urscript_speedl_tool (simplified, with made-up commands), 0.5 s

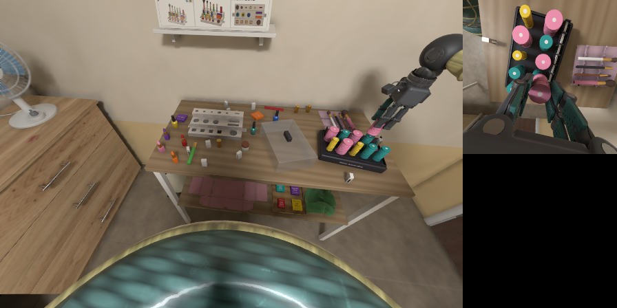R 571 405 500, -1 100 1, 33 0 94, 35. Camera 582, 0 77 64, 100 0 0

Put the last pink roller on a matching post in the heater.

speedl(in_tool([-0.079, -0.004, 0.014, -0.01, 0.00, -0.07]), a=5)
rq_move(196)
